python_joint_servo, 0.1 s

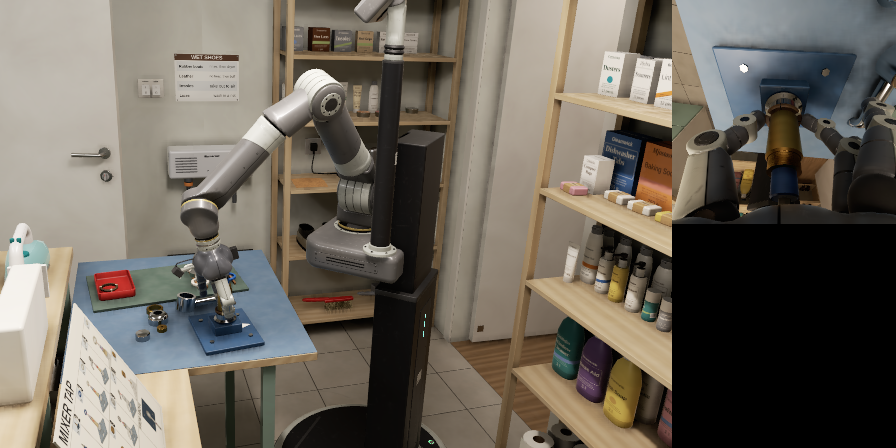R joints -88 35 -33 111 7 64 66, 267 401 79, -13 -17 -98, 75 -66 2, 47, tips 0 -37 176, 30 106 171, 0 33 178, -30 106 170. Torso joints 773. Base. Camera -563 1661 834, 37 -87 -33, -91 -40 5
arm.servo_j([-1.538, 0.609, -0.568, 1.929, 0.114, 1.110, 1.159])
arm.gripper.move(0.047)
arm.move_thumb(0.000, -0.037, 0.176)
arm.move_index(0.030, 0.106, 0.171)
arm.move_middle(0.000, 0.033, 0.178)
arm.move_ring(-0.030, 0.106, 0.170)
torso.move(0.773)
base.move(0.000, 0.000, 0.000)

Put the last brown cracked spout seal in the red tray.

arm.servo_j([-1.553, 0.563, -0.587, 1.923, 0.064, 1.163, 1.167])
arm.gripper.move(0.032)
arm.move_thumb(0.000, -0.033, 0.175)
arm.move_index(0.030, 0.101, 0.173)
arm.move_middle(0.000, 0.027, 0.176)
arm.move_ring(-0.030, 0.101, 0.174)
